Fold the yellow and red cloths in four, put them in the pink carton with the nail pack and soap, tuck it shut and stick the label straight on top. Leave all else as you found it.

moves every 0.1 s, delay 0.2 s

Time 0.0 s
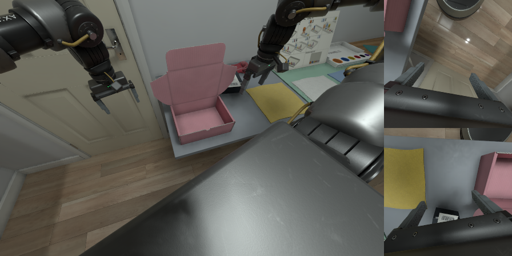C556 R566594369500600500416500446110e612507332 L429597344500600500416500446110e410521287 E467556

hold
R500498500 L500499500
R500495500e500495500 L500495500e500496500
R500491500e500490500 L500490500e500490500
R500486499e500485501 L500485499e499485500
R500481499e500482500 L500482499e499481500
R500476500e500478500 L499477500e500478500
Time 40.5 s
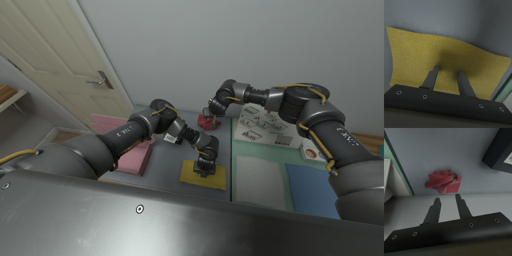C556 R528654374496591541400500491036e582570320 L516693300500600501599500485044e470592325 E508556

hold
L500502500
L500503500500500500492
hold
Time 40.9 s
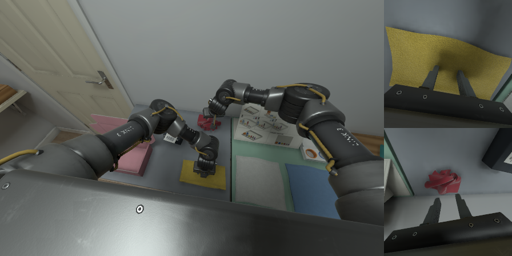C556 R528654374496591541400500491036e582570320 L516694300500600501599500485044e470592325 E508556

hold
hold
L499502500500500500492
hold
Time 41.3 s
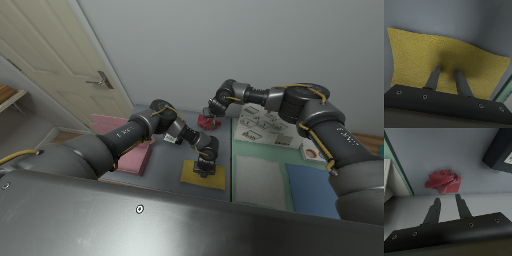C556 R528654374496591541400500491036e582570320 L516694300500600501599500485036e470592325 E508556

hold
hold
L499502500500500500492
hold
hold
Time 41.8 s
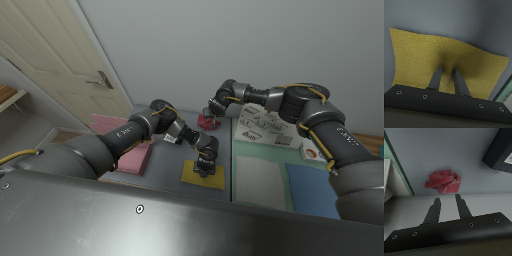C556 R528654374496591541400500491036e582570320 L516694300500600501599500485028e470592325 E508556

hold
L500502499499500500491
hold
L499502500500500500494
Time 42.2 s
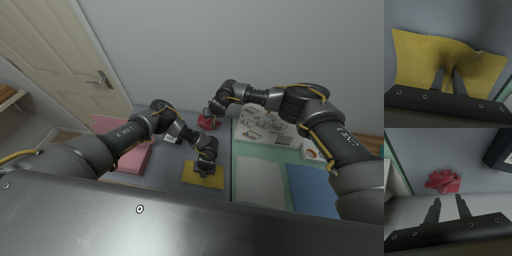C556 R528654374496591541400500491036e582570320 L516694300500600501599500485020e470592325 E508556

hold
L499502500500500501495
L499502500500500501495
hold
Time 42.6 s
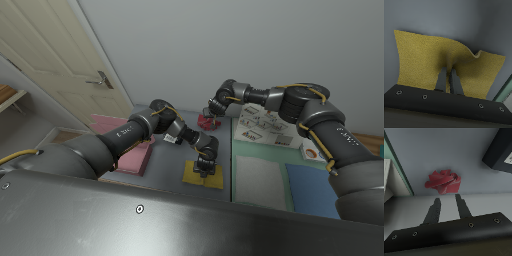C556 R528654374496591541400500491036e582570320 L516694300500600501599500485008e470592325 E508556

hold
L511482498
L522463496499500500500
L530451495
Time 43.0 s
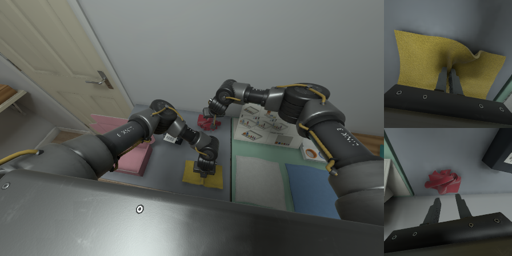C556 R528654374496591541400500491036e582570320 L516694300500600501599501485008e470592325 E508556

L530451495
L532451495500500500500
L530456495
L518473497500500499500
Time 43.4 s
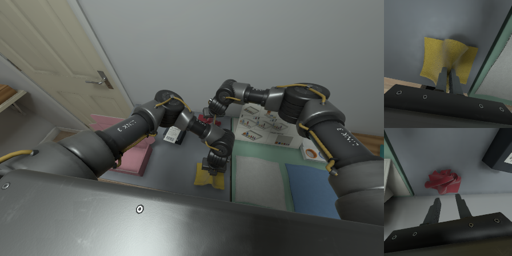C556 R528654374496591541400500491036e582570320 L527675299500600500599500485008e478582326 E508556

L503493500500500498500
L486513502499500497500
L473525504499500496500e472516510
L466531505499500496500
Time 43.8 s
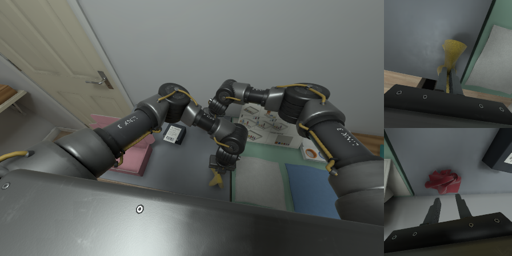C556 R528654374496591541400500491036e582570320 L533666298502600500599498485008e483575325 E508556

L464530506500499496500
L464528505499499496500
L463527505499500495500
L463525505499500495500
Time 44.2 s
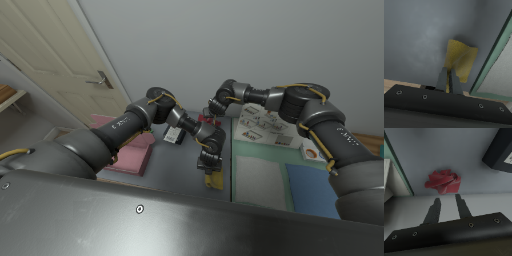C556 R528654374496591541400500491036e582570320 L520678300507600499599493485008e471582329 E508556

L463523505500500496516
L464520505500500496500
L468516504499500496500
L478509503
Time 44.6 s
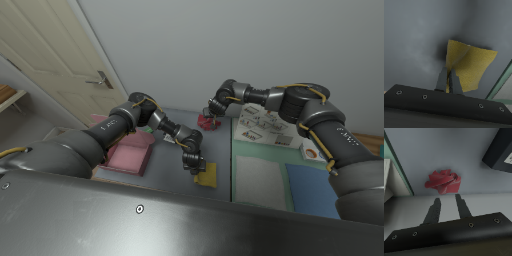C556 R528654374496591541400500491036e582570320 L505688302512599498598487485016e452589332 E508556

L488502502500500499500
L496498501
L497493501e498492504
L494478501e496482509
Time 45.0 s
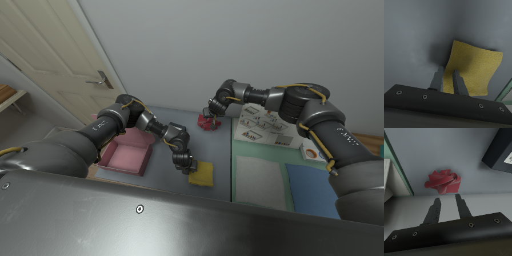C556 R528654374496591541400500491036e582570320 L497691303516599497598484485024e439592332 E508556

L489462502500498500516e492472512
L487462503499485501500e491475510
L487472503498471502500e493482507
L486481503497461503500
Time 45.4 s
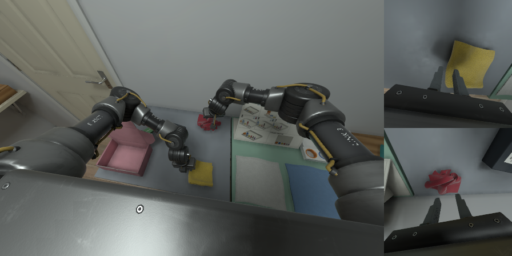C556 R528654374496591541400500491036e582570320 L494681303516599498598484488031e437586335 E508556

L486483505497459504500
L485484505496459504500
L484483504497459504500
L483483504497459504500
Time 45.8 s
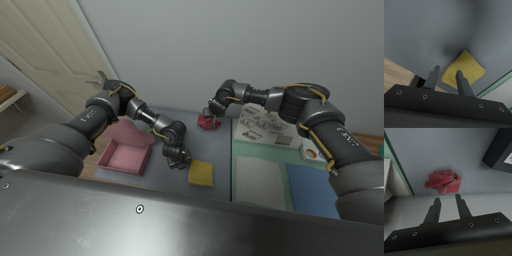C556 R528654374496591541400500491036e582570320 L488672305512599501591489540040e434580337 E508556

L484483503497458504500e498484505
L484484503497459503500e496482505
L484483503497458504500e499477506
L484483504497458504500e500473506
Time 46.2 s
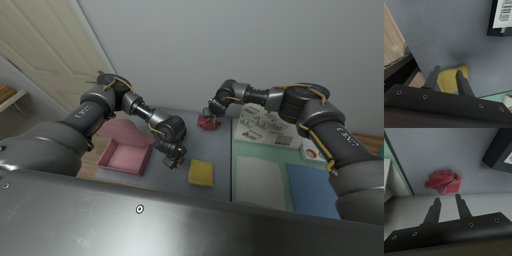C556 R528654374496591541400500491036e582570320 L482666307506600502555495583040e432575338 E508556

L486484503497462503500e496475505
L490490502498475502500
hold
hold
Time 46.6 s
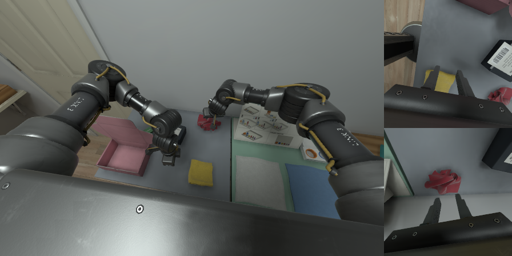C556 R528654374496591541400500491036e582570320 L476659308501600500504500600040e431565340 E508556

L500500500500500500500
hold
hold
B501500504
B502500515
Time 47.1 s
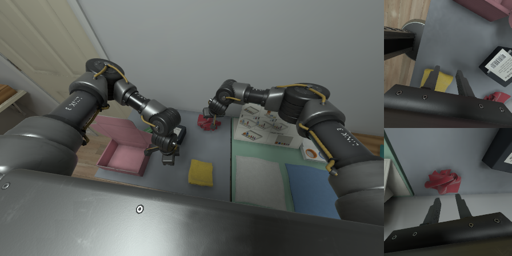C556 R528654374496591541400500491036e582570320 L475659308501600500500500600040e430564340 E508556

B504500531
R498500501 B506500547
R496500501 B508500559
B509501567
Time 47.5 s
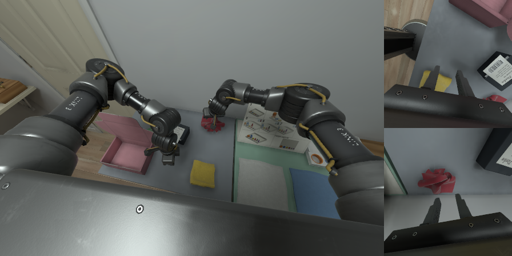C556 R527654374496591541400500491036e583570318 L475659308500600500500500600040e431564342 E508556

L498500500500499500500 B510501572
L499500499 B510501572
B509501568
B508501560
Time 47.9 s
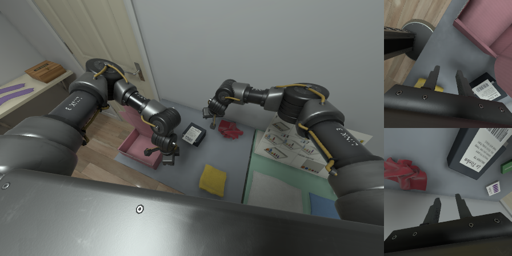C556 R527654374496591541400500491036e584570317 L475659308500600500499500600040e433564341 E508556

B507500547
B505500533
B502500518
R503500499 L502499499
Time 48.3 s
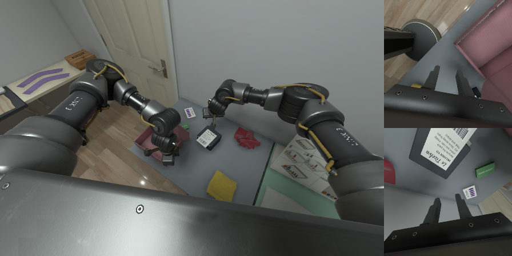C556 R528654374496591541400500491036e583570318 L475659308501600500499500600040e432564341 E508556

L503499499500501500500
hold
hold
hold
